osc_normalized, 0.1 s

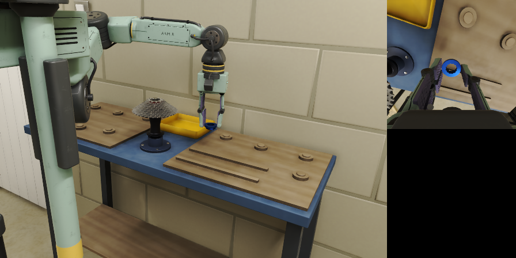R 639 -147 102, 1 0 -100, 31 -95 1, 38. Base. Camera -208 -580 424, 81 47 -35, 51 -86 3

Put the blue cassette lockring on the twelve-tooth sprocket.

[-0.029, 0.070, 0.076, 0.003, 0.012, 0.109, 0.51, 0.000, 0.000, 0.000]
